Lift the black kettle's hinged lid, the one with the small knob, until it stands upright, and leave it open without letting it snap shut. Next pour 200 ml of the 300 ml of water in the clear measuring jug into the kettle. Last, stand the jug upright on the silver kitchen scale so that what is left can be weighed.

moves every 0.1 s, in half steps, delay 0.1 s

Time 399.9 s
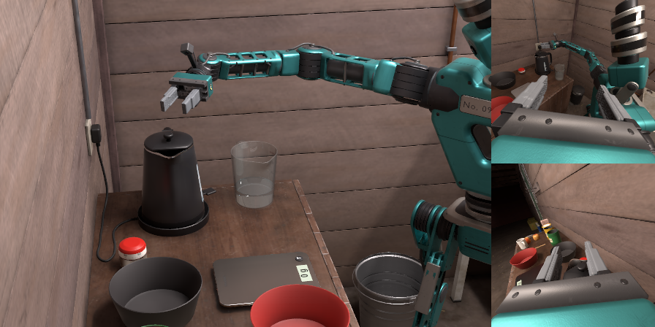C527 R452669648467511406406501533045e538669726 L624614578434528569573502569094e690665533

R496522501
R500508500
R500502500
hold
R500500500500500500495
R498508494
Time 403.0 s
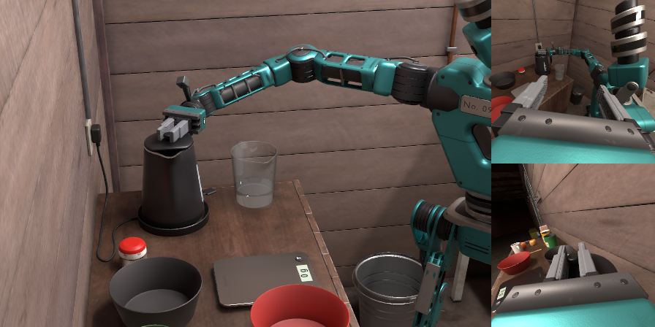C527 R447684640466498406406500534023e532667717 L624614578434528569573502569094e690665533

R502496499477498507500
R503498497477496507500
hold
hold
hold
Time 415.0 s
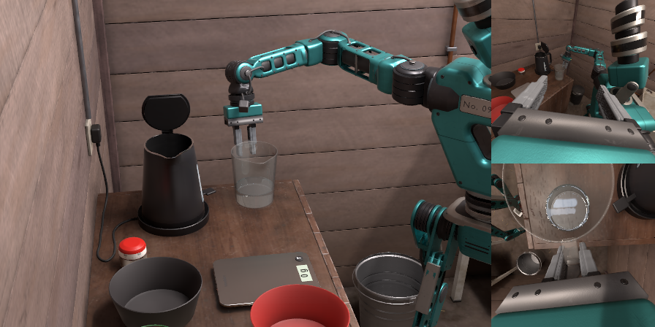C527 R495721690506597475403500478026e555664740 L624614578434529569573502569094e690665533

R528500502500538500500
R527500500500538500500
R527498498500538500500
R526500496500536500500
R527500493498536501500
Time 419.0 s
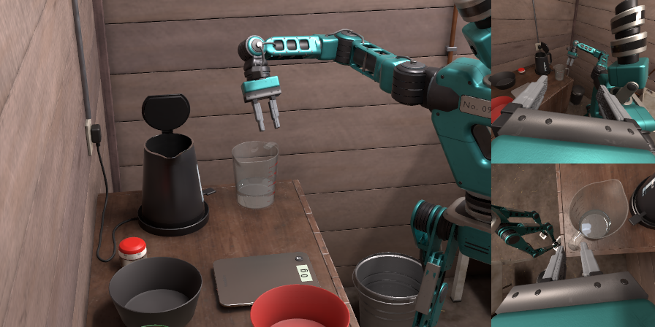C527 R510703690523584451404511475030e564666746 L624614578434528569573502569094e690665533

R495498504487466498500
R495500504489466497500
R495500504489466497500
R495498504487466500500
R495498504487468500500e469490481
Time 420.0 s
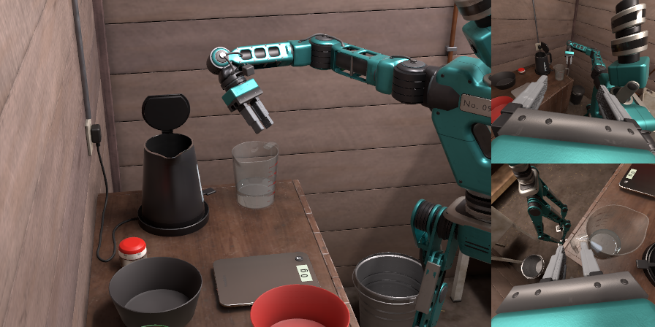C527 R507704693555571456436503423030e547665734 L624614578434528569573502569094e691665533

R501560502489496487500
R498546501493498492500
R498526501496500495500
R500510500
hold
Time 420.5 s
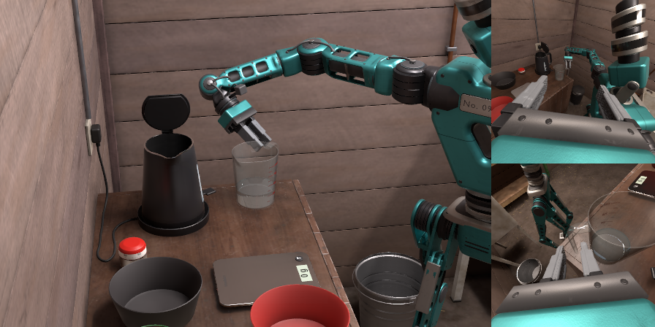C527 R506717693566559454443500418030e541666728 L624614578434528569573502569094e691665533

R500500500
hold
R505506496500496500500
R513514489499492498500
R522520485499492498500
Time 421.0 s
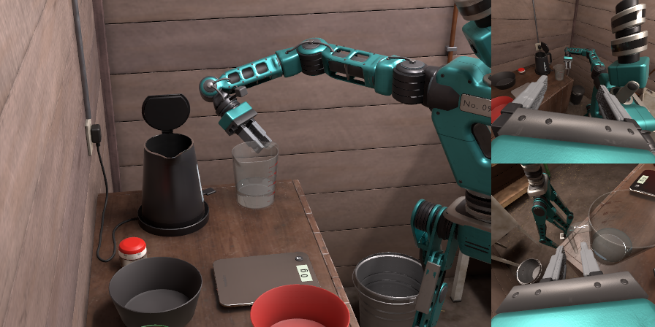C527 R507718693567559456445500417030e541666728 L624614578434528569573502569094e690665533

R527524481497496499500
R530524482497498497500
R527520485
R518514490499500498500
hold
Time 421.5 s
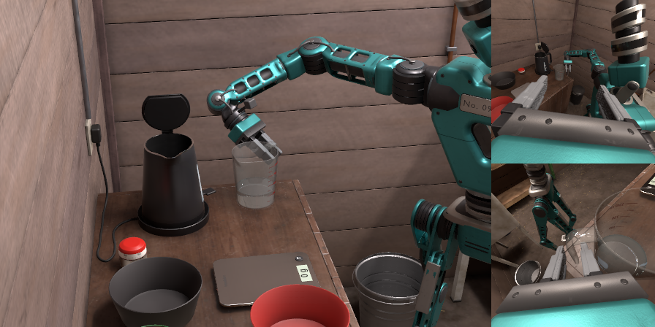C527 R514724688570557457448500415030e542666730 L624614578434528569573502569094e690665533

hold
R500500500500500500470
hold
hold
hold
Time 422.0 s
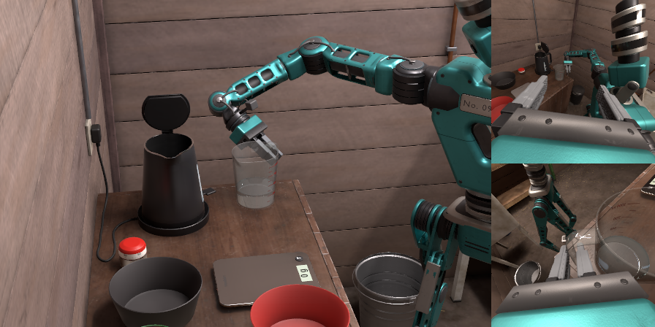C527 R515724688570557457448500415013e542666730 L624614578434528569573502569094e690665533

hold
hold
hold
hold
R500484500
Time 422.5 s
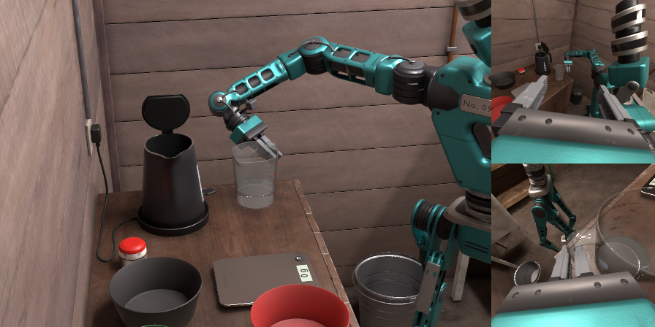C527 R515724688570557457448499415012e542666730 L624614578434528569573502569094e690665533

R499464498
R500440494500502500500
R500424485497508499500
R495426464495520497500
R493442444497530497500
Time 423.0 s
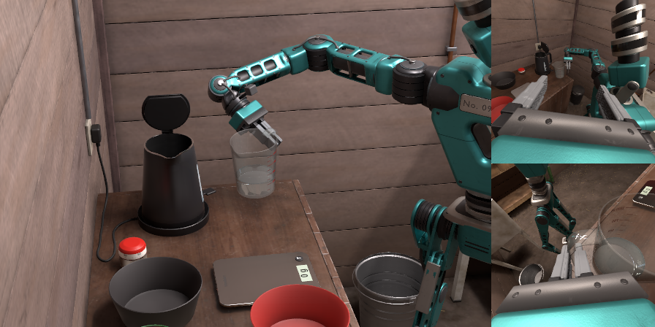C527 R515711685569557454443502418012e545665732 L624614578434528569573502569094e690665533

R491458433498534494500
R491466433498534494500
R490470434498536494500
R490470434498536494500
R490470434498536494500
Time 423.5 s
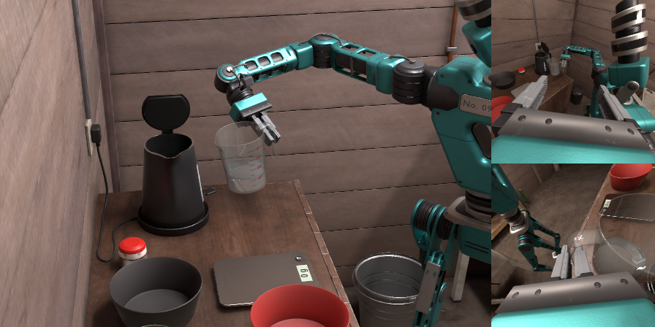C527 R512701667554554435420507440012e548664735 L624614578434529569573502569094e690665533

R490472434499536496500
R490472434499536496500
R490470434499536496500
R488470437499534496500
R488472437499534496500
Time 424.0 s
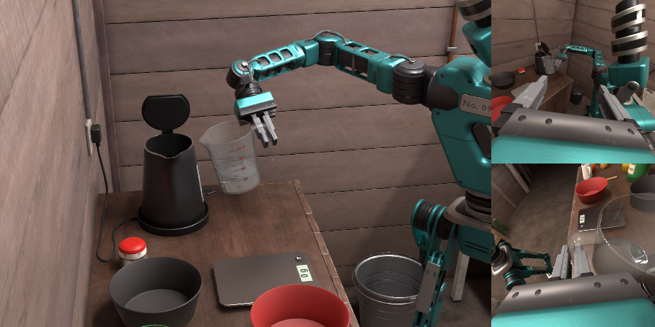C527 R509694649532552421405513470012e550663737 L624614578434529569573502569094e690665533

R488472437499536496500e500504500
R489472438501536496500
R489470438501536496500
R487472439501536497500
R487472439501534497500
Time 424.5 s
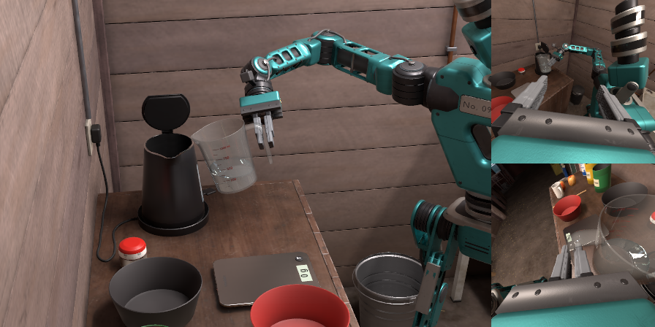C527 R506687632507552415402519504012e549662736 L624614578434529569573502569094e690665533

R487472439501534496500
R489472440501536496500
R489472440501536496500
R488470443500536494500
R485468446498536492500
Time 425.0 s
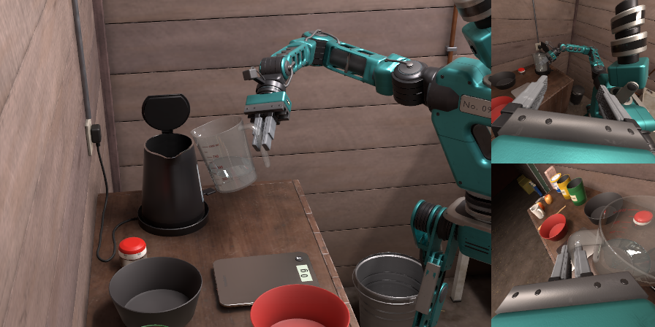C527 R503680615482554418410524536012e542660729 L624614578434529569573502569094e690665533

R475464460494532489500
R466460477490526482500
R456458501486516477500
R452460521483508474500
R450462535481504474500
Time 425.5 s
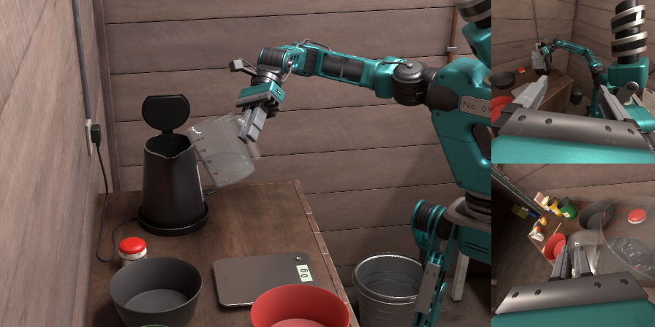C527 R495671608472552419425541552012e533664719 L624614578434528569573502569094e690665533

R451462537481502474500
R454466533482500476500
R463470529483500480500
R473478521489500487500
R481484514493500492500
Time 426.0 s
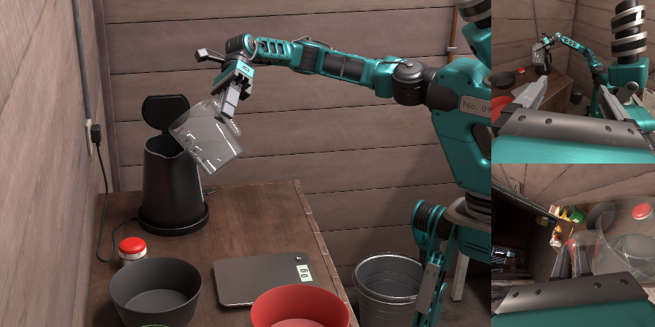C527 R482661617483542411440568543012e534663720 L624614578434528569573502569094e690665533

R492490507
R499496503
hold
hold
hold
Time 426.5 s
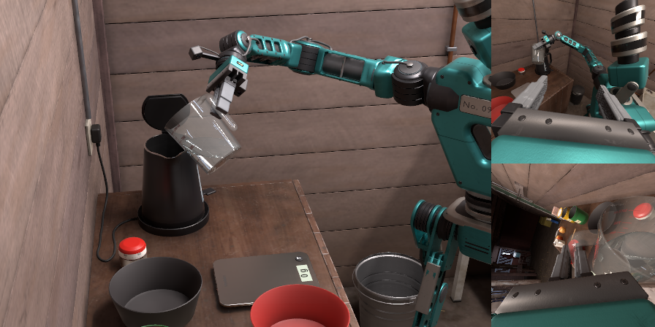C527 R480660618484540410442570541012e534664720 L624614578434528569573502569094e690665533

hold
hold
hold
hold
hold
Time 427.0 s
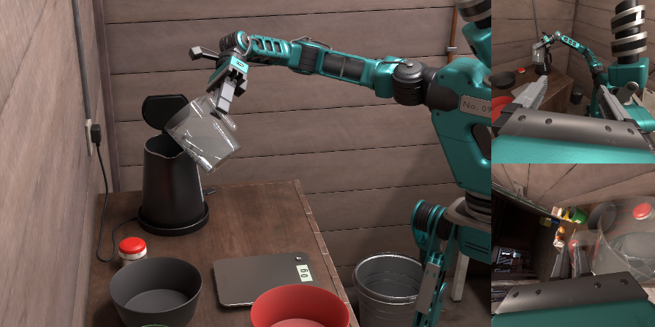C527 R480660618484540410442570541012e534664720 L624614578434529569573502569094e690665533

hold
hold
hold
hold
hold
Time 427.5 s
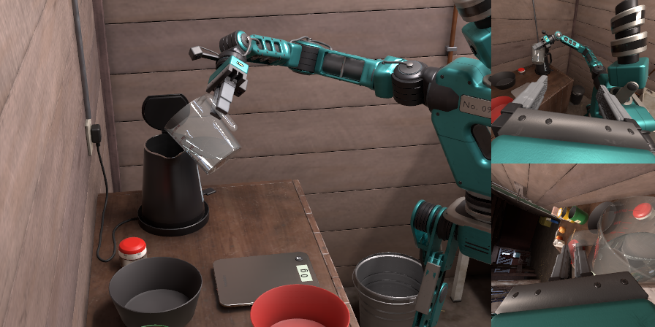C527 R480660618484540410442570541012e534664720 L624614578434529569573502569094e690665533

hold
hold
hold
R492486507491500492500
R483476512484498484500
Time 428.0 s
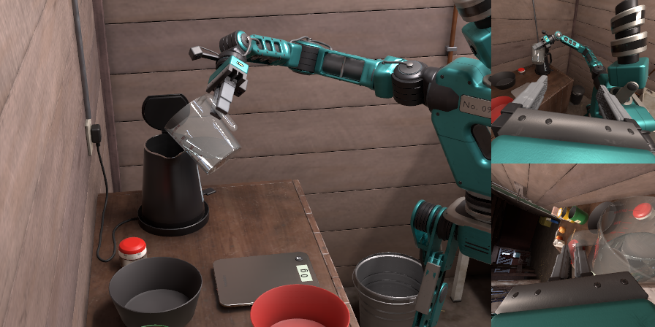C527 R480660618485540409443571541012e534664720 L624614578434528569573502569094e690665533

R481478514484498482500
R483480514486500483500
R485482513487502485500
R487484511489500487500
R488488508492500488500
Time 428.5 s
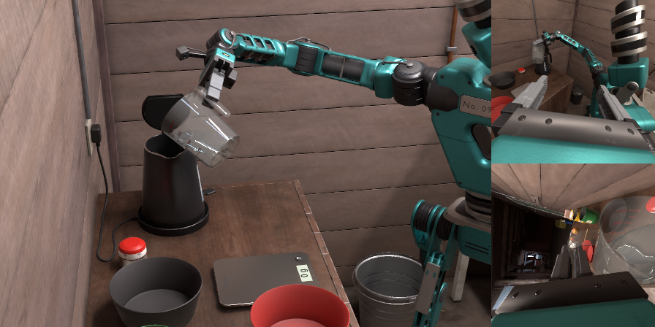C527 R475655622491528404456585529012e533664719 L624614578434528569573502569094e690665533

R492490507493500492500
R494492506494500494500
R495494506496500495500
R497496503497500497500
R497494503497500497500
